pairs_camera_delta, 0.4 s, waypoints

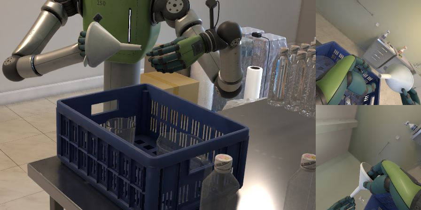R -155 -193 1447, 69 12 -71, -71 -9 -70, 0, tips 16 41 124, 21 58 125, 5 51 124, -12 50 122, -27 53 109. L -9 -146 1368, -93 13 35, 27 -42 87, 35, tips 15 -22 124, 21 -72 126, 4 -72 125, -12 -73 122, -27 -75 109. Camera 692, 6 -94 -35

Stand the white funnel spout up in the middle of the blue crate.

R: position x=+0 y=+0 z=+0 rotation rx=+0.0 ry=+0.0 rz=+0.1 thumb thumb_x=-2 thumb_y=+18 thumb_z=-7 index index_x=+0 index_y=-12 index_z=-5 middle middle_x=+0 middle_y=-2 middle_z=-1 ring ring_x=+0 ring_y=-1 ring_z=-1 little little_x=-1 little_y=-1 little_z=+0 | L: position x=-16 y=-8 z=+2 rotation rx=-0.3 ry=-0.6 rz=-1.4 grip=+1 thumb thumb_x=+0 thumb_y=+0 thumb_z=+0 index index_x=+0 index_y=+0 index_z=+0 middle middle_x=+0 middle_y=+0 middle_z=+0 ring ring_x=+0 ring_y=+0 ring_z=+0 little little_x=+0 little_y=+0 little_z=+0
